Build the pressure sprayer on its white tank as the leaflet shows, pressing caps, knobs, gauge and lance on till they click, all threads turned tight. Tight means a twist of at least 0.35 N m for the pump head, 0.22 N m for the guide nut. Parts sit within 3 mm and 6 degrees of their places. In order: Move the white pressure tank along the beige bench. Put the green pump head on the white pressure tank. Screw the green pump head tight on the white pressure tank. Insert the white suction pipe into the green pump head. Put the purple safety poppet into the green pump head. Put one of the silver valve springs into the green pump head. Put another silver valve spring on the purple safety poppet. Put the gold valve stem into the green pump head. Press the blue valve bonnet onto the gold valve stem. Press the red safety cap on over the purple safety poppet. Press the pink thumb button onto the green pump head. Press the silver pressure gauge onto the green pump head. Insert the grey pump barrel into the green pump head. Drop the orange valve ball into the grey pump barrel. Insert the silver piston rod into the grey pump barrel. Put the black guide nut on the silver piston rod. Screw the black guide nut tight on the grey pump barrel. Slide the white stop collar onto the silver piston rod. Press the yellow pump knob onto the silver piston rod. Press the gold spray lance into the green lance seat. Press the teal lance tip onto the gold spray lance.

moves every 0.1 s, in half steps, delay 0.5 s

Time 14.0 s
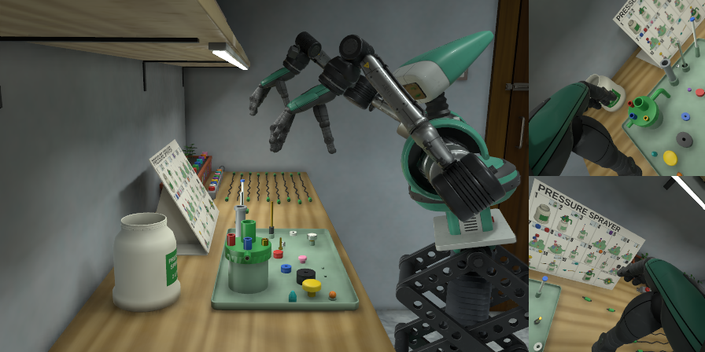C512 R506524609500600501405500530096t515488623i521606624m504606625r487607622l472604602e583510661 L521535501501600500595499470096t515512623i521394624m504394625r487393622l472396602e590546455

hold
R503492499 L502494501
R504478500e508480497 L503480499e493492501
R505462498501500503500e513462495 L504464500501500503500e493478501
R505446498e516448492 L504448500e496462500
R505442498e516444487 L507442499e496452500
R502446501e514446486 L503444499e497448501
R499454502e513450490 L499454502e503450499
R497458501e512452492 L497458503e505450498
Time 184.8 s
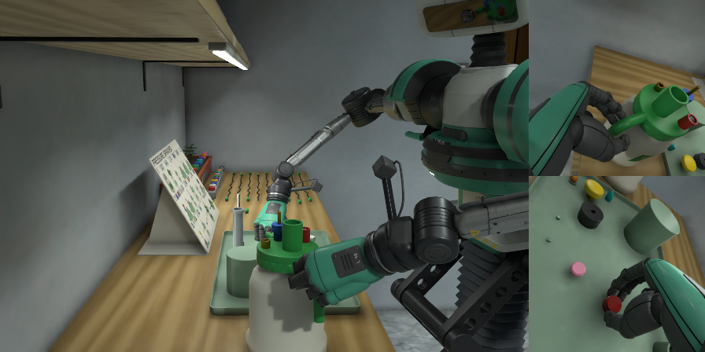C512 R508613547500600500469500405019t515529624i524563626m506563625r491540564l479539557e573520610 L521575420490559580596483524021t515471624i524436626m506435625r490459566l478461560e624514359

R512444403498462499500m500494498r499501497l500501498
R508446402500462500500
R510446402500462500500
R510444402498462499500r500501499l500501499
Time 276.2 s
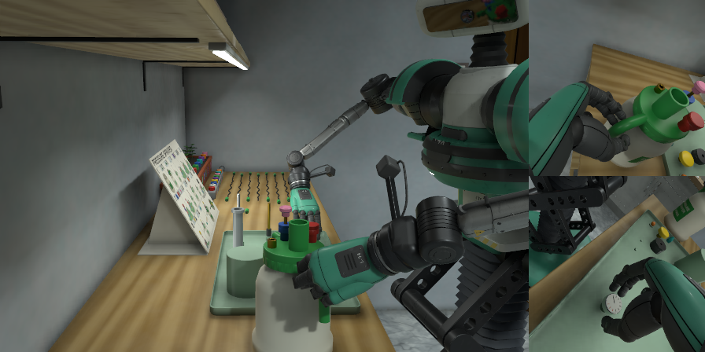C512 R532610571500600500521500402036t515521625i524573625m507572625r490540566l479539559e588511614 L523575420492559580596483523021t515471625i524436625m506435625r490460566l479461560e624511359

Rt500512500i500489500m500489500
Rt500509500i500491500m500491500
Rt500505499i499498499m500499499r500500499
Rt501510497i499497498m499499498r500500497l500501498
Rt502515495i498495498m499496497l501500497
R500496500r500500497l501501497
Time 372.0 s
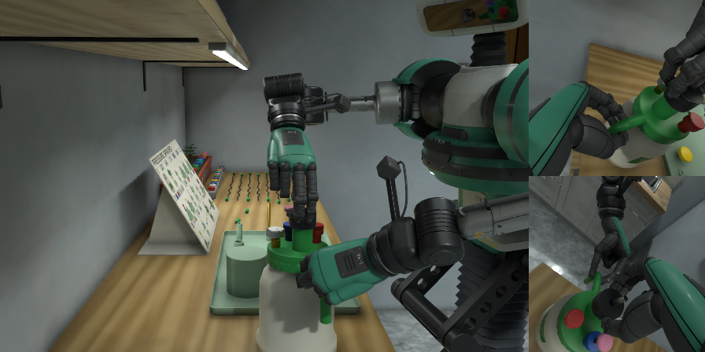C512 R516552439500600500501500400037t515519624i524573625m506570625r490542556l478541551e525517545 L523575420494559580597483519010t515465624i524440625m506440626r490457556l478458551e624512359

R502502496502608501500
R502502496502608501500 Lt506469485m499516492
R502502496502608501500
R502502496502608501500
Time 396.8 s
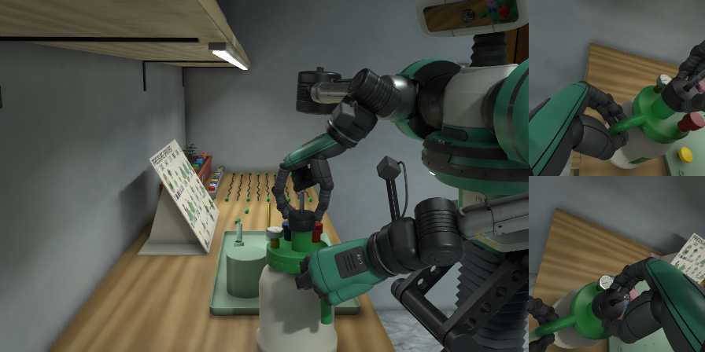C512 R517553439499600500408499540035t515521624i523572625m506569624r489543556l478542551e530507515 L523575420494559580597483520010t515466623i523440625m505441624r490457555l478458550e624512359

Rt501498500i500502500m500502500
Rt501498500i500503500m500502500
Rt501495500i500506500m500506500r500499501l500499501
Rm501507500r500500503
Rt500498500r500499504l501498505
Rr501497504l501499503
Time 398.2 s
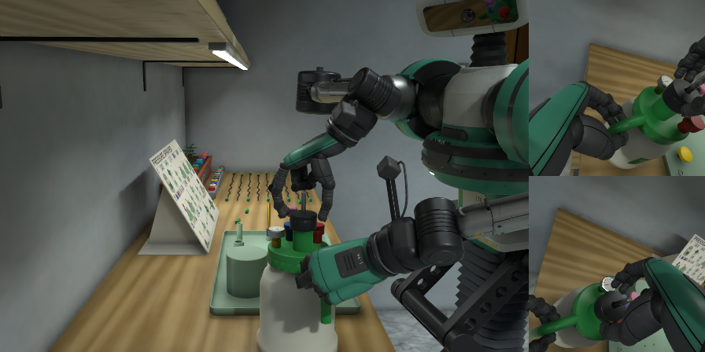C512 R517552439500600500406500535051t515514624i523580626m506580625r490540564l479539558e530503516 L523575420494559580597483519010t515466624i523440625m505440624r490457555l478458550e624512359

R502502501498386499500
R502500501496388498500
R499500502496390498500e499534545
R497500501496392498500
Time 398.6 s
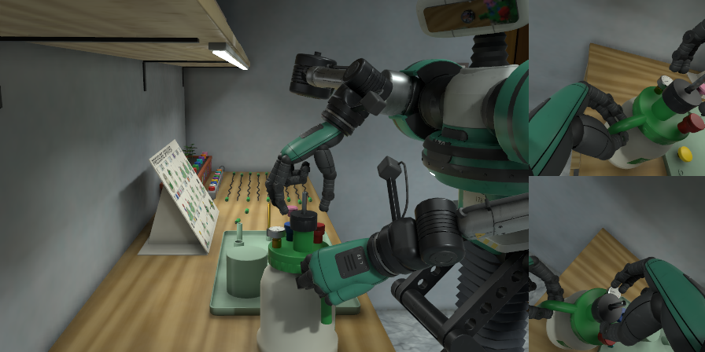C512 R517550439501600500404501473051t515514624i523580626m506580626r490540566l478539560e526500533 L523575420494559580597483519010t515466624i523440625m505440624r490457555l478458550e624512359

R498500499496392498500
R498500499496392498500
R500500500496388498500
R500500500496386498500e501516423
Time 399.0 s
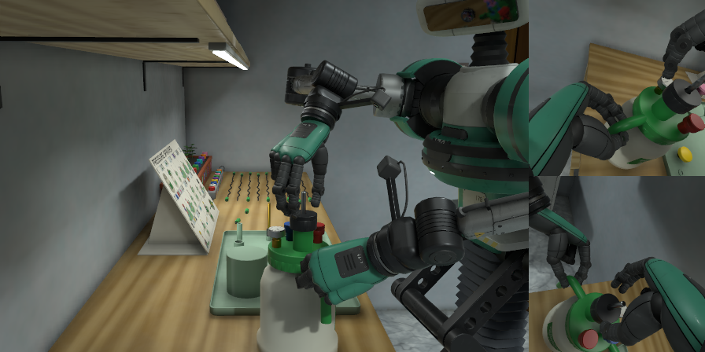C512 R518550439501600501451501413051t515514624i523580626m506580626r490540566l478539560e525507546 L524575420494559580597483519010t515466624i523440625m505440624r490457555l478458550e624512359

R500500500498388499500
R500508500498412499500 Lt504472488
R503520499498442499500 Lt503480492i498513495m500510495
R502520501500472500500 Li498513496
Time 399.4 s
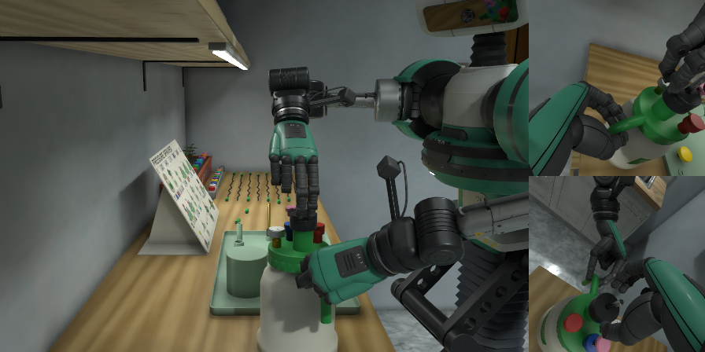C512 R517550439500600501523500403051t515514624i523580626m506580626r490540566l478539560e525516541 L523575420494559580597483519010t515466624i523440625m505440624r490457555l478458550e624512359

Lt504479492
hold
hold
hold
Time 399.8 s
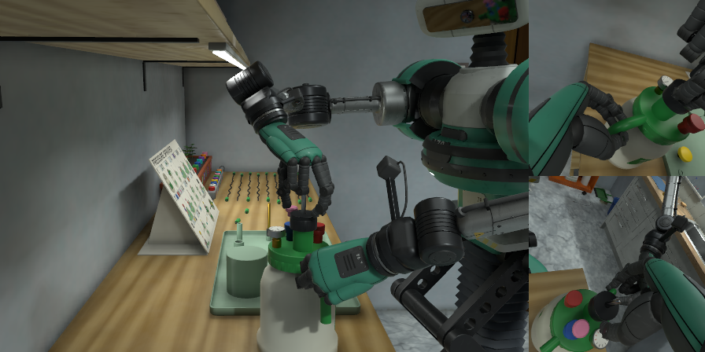C512 R517550439501600500576499435051t515514624i523580626m506580626r490540566l478539560e526516528 L523575420494559580597483519010t515466624i523440625m505440624r490457555l478458550e624512359

Rt500505500i500495500m500495500
Rt500510500i500490500m500489500
Rt500512500i500487500m500487500
Rt500504500i500495500m500496500
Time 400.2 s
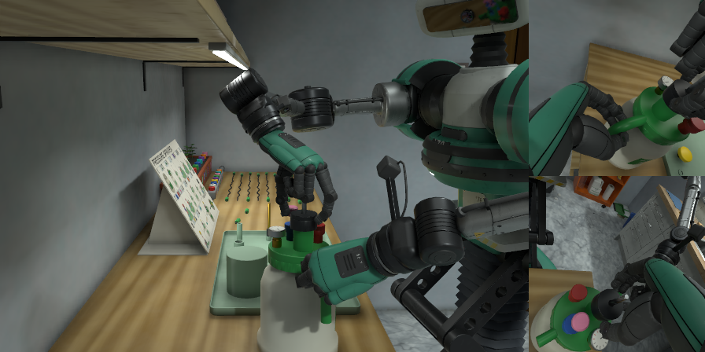C512 R518553439501600500584499445051t515514624i523580626m506580626r490540566l478539560e527517525 L523575420494559580597483519011t515466624i523441626m506441624r490457555l478458550e624512359

Rt501507498i499496498m500499498l501500499
R499502502t502518496i499492497m500495497r500500497l501501497
Rt503526493i498487496m499491496
R502502501t503522494r500500497l501500497
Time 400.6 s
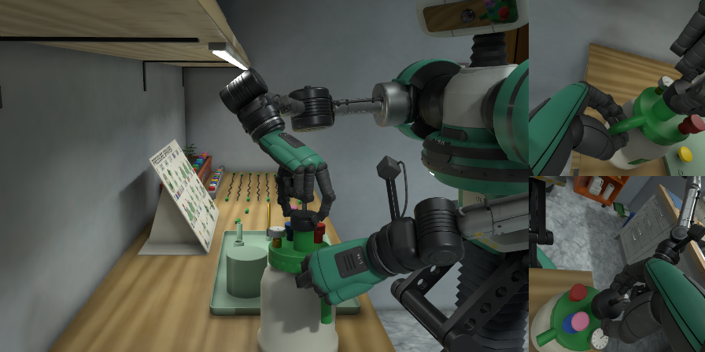C512 R517553439501600500584499445039t515519624i524574626m506572626r490540566l478539560e527517525 L523575420494559580597483519011t515466624i523441626m506441624r490457555l478458550e624512359

R502502501t503515497i499490498m500495498r500500497l501500498
Rl500500498
R500502500t503518496i499489498m500494499r500500497l500500498
Rt502521495i498488497m500493498l500500498
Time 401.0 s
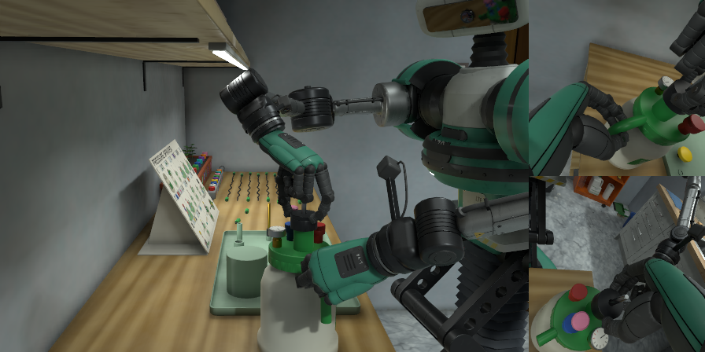C512 R517553439501600500584499445036t514521624i524573625m506570625r490540563l479540557e527517525 L523575420494559580597483519011t515466624i523441626m506441624r490457555l478458550e624512359

R500502500500504500500t503523494i498486497m500492498r500501497l500501498
R500502500500516500500l500501498
R499502502500532500500t503525493i498484496m500490497
R501502503502550501500r500501499l500501499
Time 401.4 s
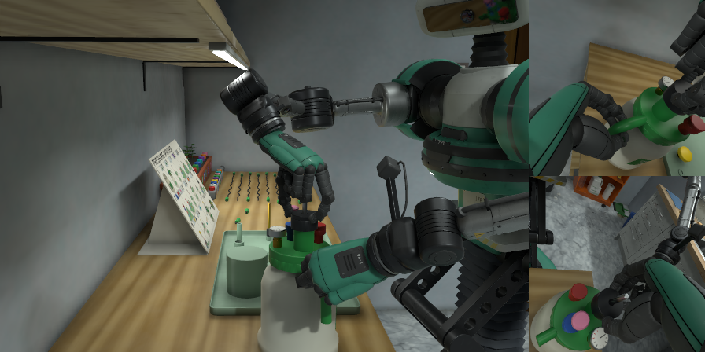C512 R517553439501600500584499445036t515521624i524573625m506570624r490540561l479540555e527517525 L524575420495559580597483519011t515466624i523441626m506441624r490457555l478458550e624512359

R501502503502564501500
R502502501502568501500
R502502501500570500500i498484497r500501499l500501499
R502502501502570501500
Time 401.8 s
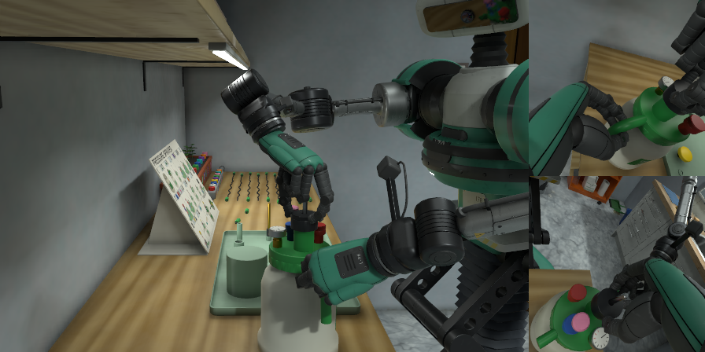C512 R517553439501600500577499437035t515521624i524573625m506570624r490541557l478541552e526518528 L524575420494559580597483519011t515466624i523441626m506441624r490457555l478458550e624512359

R503502499502570501500
R503500499502568501500
R503500499500568500500 Lt504475490i498514494m499511494
R503502499500570500500t504527492i498486496m500492498r499501500 Lt505472489i498515494m499513494
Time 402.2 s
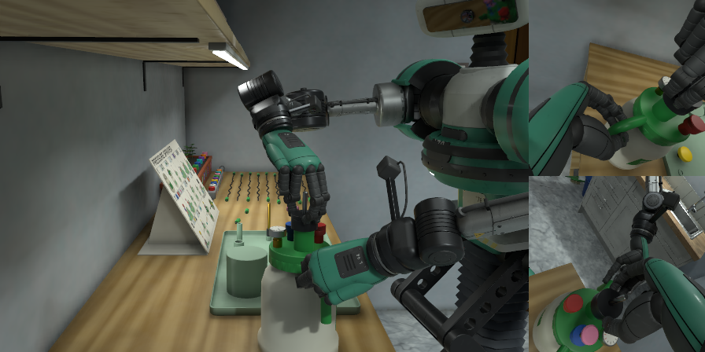C512 R517553439501600500542500409035t514521624i524572625m506569624r490542557l478542551e525518540 L523575420495559580597483519011t515466624i523441626m506441624r490457555l478458550e624512359

R503502499500570500500 Lt505471487i498516493m499514493
R503500497502570501500 Lt506470487i497517493
R503500497502570501500t506527493i498487497m500493498
R502500496502570501500
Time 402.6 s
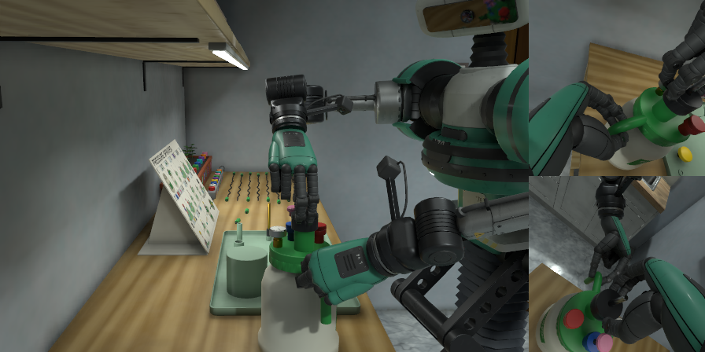C512 R517553439501600500496500400035t514520624i524571625m506568624r490542556l478542551e525514547 L523575420494559580597483519011t515466624i523441626m506441624r490457555l478458550e624512359

R501500498500570500500
R501502498502570501500t510528493
R501500498502564501500
R502498496500548500500t514528493
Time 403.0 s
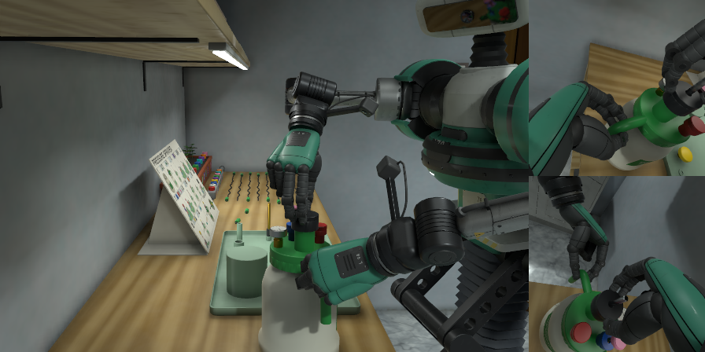C512 R517553439501600500451500413035t511519624i524570625m506568624r490543556l478542551e525510547 L523575420494559580597483519010t514466624i523441625m505441624r490457555l478458550e624512359

R502500494500532500500
R502502494500526500500t516526493
R499500502500496500500 L499500502500500500500
Rt518526493i498487497m499497500
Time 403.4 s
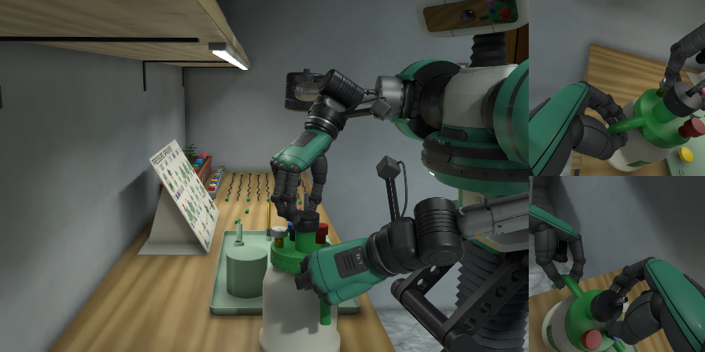C512 R517553439501600500417501444032t508521624i523569625m507566624r490543556l478542551e525507539 L523575419494560580597483519010t514465623i523441625m505440624r490457555l478458550e624512359

R500500500
hold
Ri498484496m500500499
Rt513529490i498481495m500498499 L505498504
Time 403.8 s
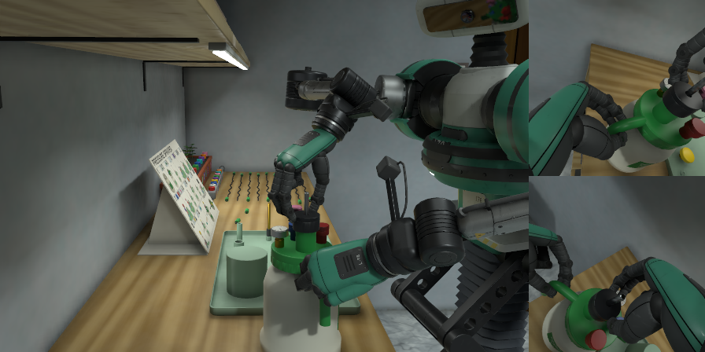C512 R517553439501600500409501458029t507523623i523569625m506564623r490543556l478542551e525507536 L523575419494560580597483520009t513465623i523441625m505441624r490457555l478458550e624512359

R502500496500506500500t513533488i497480494m500496499
R501500498500512500500t514533487i497479493m500496499
R502502496500516500500t514533487
R504500495498516499500
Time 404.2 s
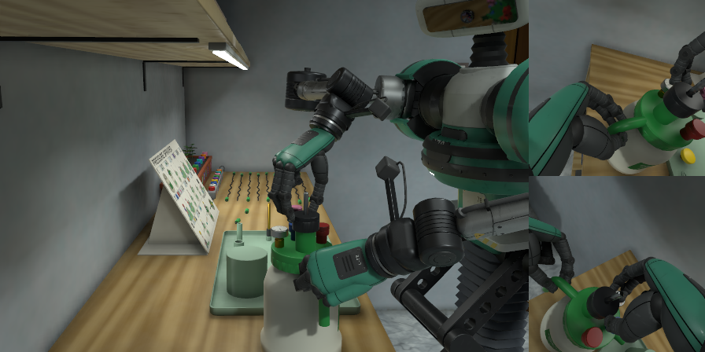C512 R517553440501600500412501452028t512524624i524571626m506563624r490543556l478542551e525507538 L523575418494560580597483520009t514465623i523441625m505441624r490457555l478458550e624512359

hold
Lt509471487m500515492
hold
R502500496500502500500t516531488i497478493m500499500
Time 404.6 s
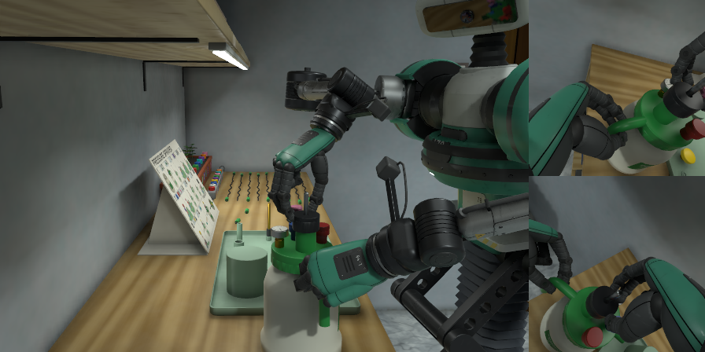C512 R517553440501600500410501456025t512526623i524571625m506561623r490543556l478542551e525507537 L523575418494560580597483520009t513465623i523441625m505440624r490457555l478458550e624511359

hold
hold
R501498498t512523493i497484496 Lt506479492i499512496m501511495
R502496501t504507499i499495499m500499500 Lt502494498i500504499m500503499
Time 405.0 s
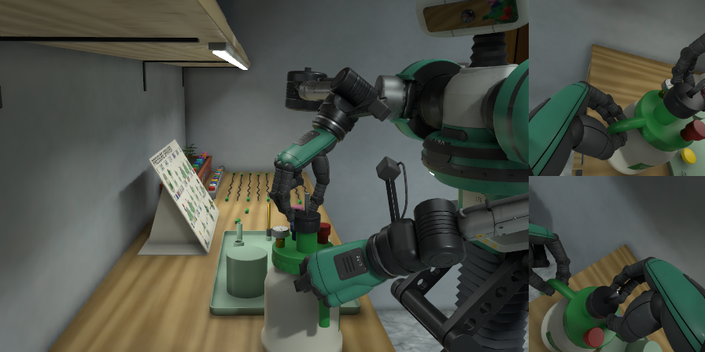C512 R517553440501600500408501460024t511526623i524571625m506561623r490543556l478542551e525507536 L523575418494560580597483520009t513465623i523441625m505440624r490457555l478458550e624511359

R502494501t500499500i500501500m500501500 L503498508t500501500i500499500m499500500
R501484498t501499500i500502500m500502500 Lt500501500i499499500m499499500
R501450498t502499500i500502500m500503500 Lt500501500i499498500m500498500
R500420500t502499500i500503500m500503500 Lt501502500i500498500m500498500
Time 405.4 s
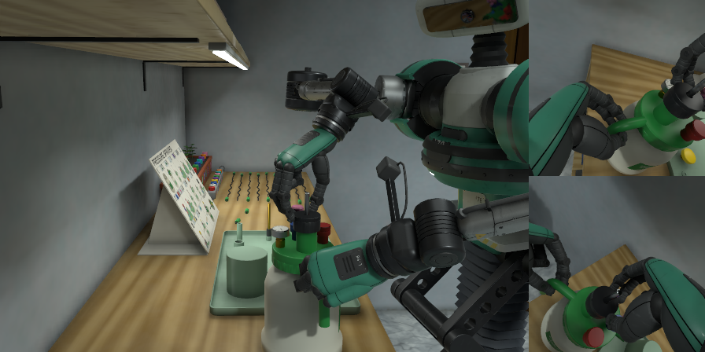C512 R517553440501600500408501460025t511526623i524571625m506561623r490543556l478542551e525507536 L523575418494560580597483520009t513465623i523441625m505440624r490457555l478458550e624512359

R491420511t501494500i500506500m500509501r500499502l500499501 Li500498500m500498500
R480440528500502500500t502491500i500509500m500513501r500500504l501497503
R461466558t503493501i500505500m500512501r500499504l501498506e501484555
R449484583500504500500i500501500m501507501r501497504l501498505 Li500499500r500501501l500501501
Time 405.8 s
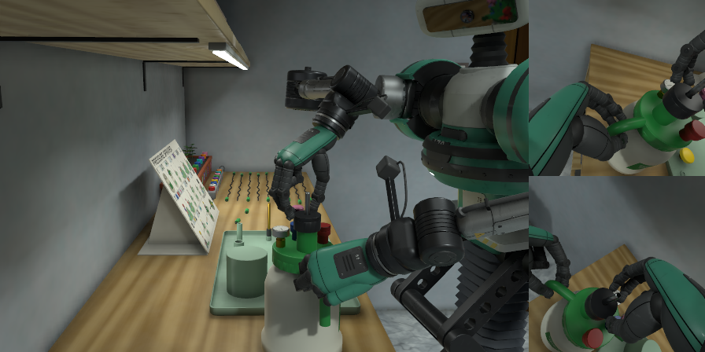C512 R517551440501600500408501461029t510523623i524573625m506563623r490543556l478542551e525507536 L523575419494560580597483520014t513468624i523439626m504439625r490457555l478458550e624512359

R446498601i500498500r500498504l500500502 Lt501501501i501499500m501500500r500503503l501503503
R451504605500504500500r500499505l500500502 Li501499500r500502506l500501504
R457508606500504500500r500501503 Lt501501500m501499500r500501504l501502504
R461510605500504500500r500500502e528514600 Lm501499500l501501505
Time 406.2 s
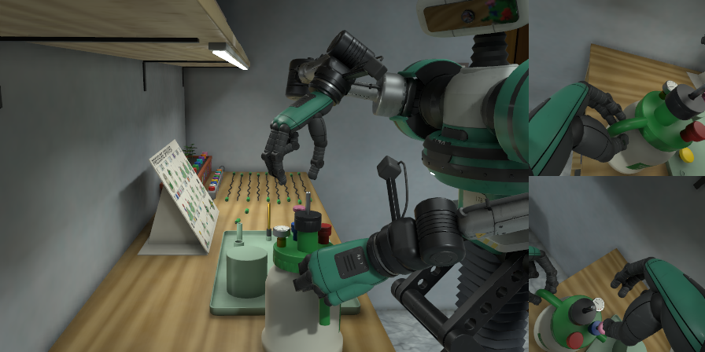C512 R513536445501600500408500462048t513516624i524581625m506576625r490542560l478540554e526500541 L523575419494559580597483520018t514469624i523437626m504436625r490457555l478458550e624512359

R467516607502504501500r500500501l501500502e535512594 Lt500501500r500499504
R473518608502504501500e542514593 Lr500500504l500500503
R479520610e550516590 Lr500500503
R481522611501504498500 Lr500500502l500500501
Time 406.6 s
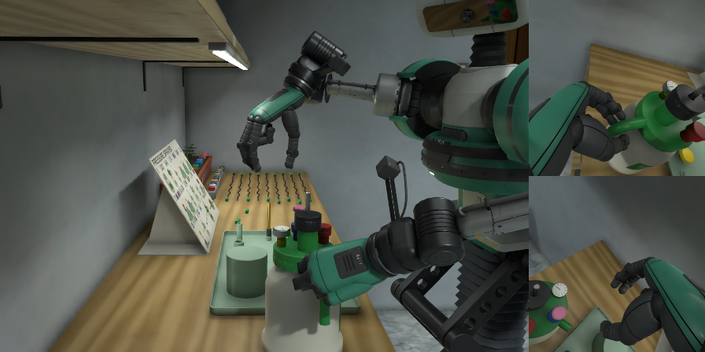C512 R504536463501600499407500464049t514515624i524579626m507578625r490540565l478539557e527502556 L523575419494560580597483520019t515470624i523436626m505436625r490459560l478460554e624512359

R485524611501504498500 Lr500500502
R490526608500504500500
R497528609500504500500
R500530610500504500500
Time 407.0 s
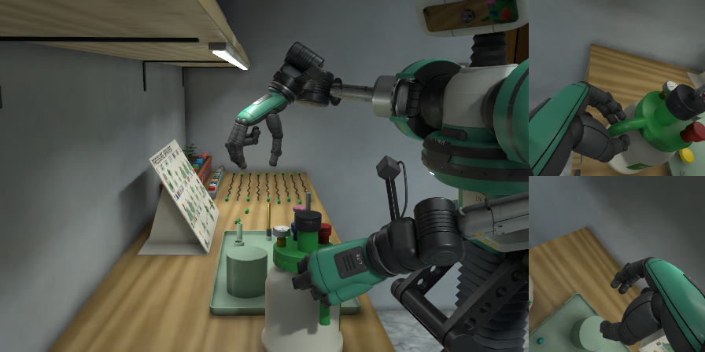C512 R497540485500600499406500467049t514515624i524579626m507578625r490540566l479539559e534506576 L523575419494559580597483520021t515471624i524436626m506435625r490459564l479461559e624512359

R505530610502504501500
R507532609502504501500
R510534608501504498500
R514536607501504498500
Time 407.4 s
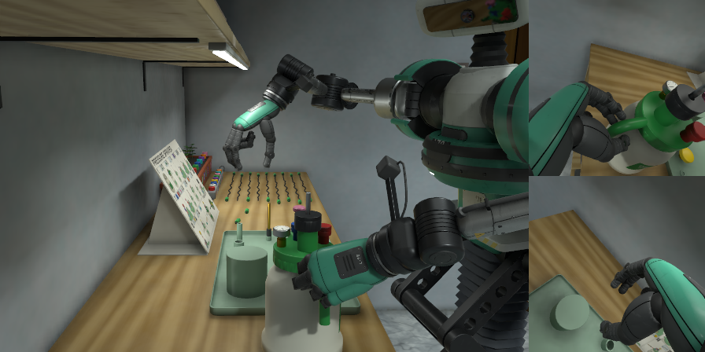C512 R494545510500600499405500469049t514515624i524579626m507578625r490540566l479539559e551510597 L523575419494559580597483520021t515471624i524436626m506435625r490459566l479461559e624512359

R520538605500504500500
R523538602500504500500
R527540602500504500500e595498517
R530544601e593500510
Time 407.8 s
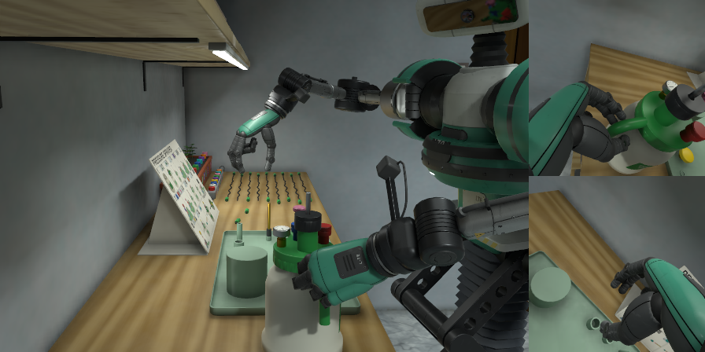C512 R495552533500600499404500472049t514515624i524579626m507578625r490540566l479539559e570512609 L523575419494559580597483520021t515471624i524436626m506435625r490459566l479461559e624512359

R533546598500504500500e589494504
R536548597e579486498
R539550594500504500500e574488494
R543552591500504500500
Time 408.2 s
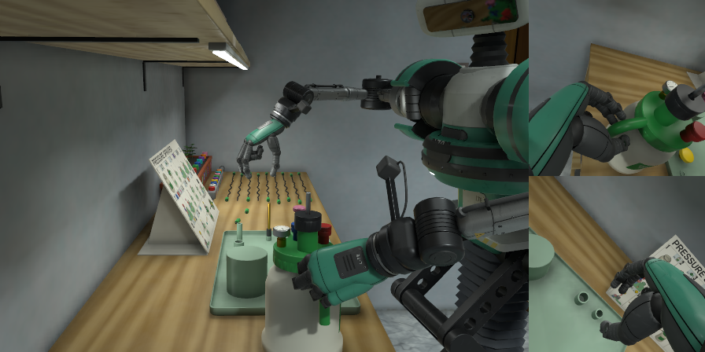C512 R499560554500600500403500474049t514515624i524579626m507578625r490540566l479539559e590510614 L523575419494559580597483520021t515471624i524436626m506435625r490459566l479461559e624512359

R547556586500504500500
R549562581500504500500
R550570572500504500500
R551578560500504500500
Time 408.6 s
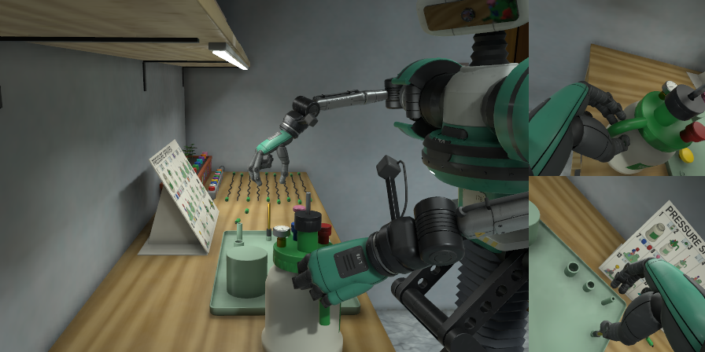C512 R506570574500600499403500477049t514515624i524579626m507578625r490540566l479539559e607509614 L523575419494559580597483520021t515471624i524436626m506435625r490459566l479461559e624512359

R541590536502504501500e508504497 L500500500
R530596512e488514504
R512582496501502498500
R503558493
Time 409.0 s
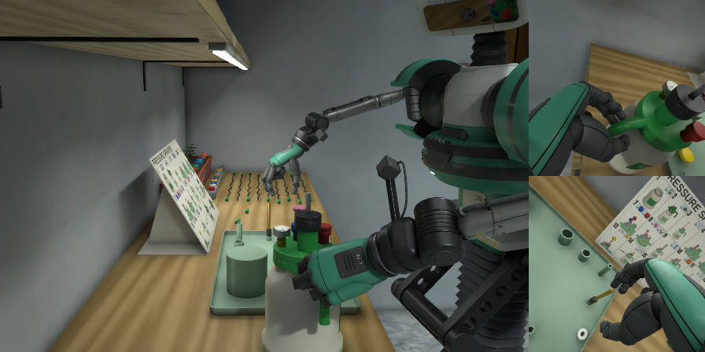C512 R514581589500600499402500479049t514515624i524579626m507578625r490540566l479539559e616507612 L523575419494560580597483520021t515471624i524436626m506435625r490459566l479461559e624512359

R499530493500500500500
R499510497
hold
hold
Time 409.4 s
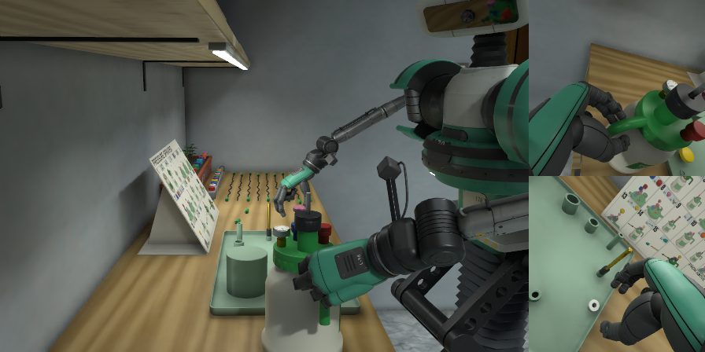C512 R522601595500600500402500481049t514515624i524579626m507578625r490540566l479539559e617508612 L523575419494560580597483520021t515471624i524436626m506435625r490459566l479461559e624512359

hold
R496510498t501506500i500494500m500495500 L500500500500506500500
R493522497t501510500i500490500 L501500498500512500500
R491532496t500505500i500495500m500495500 L499498497500518500500
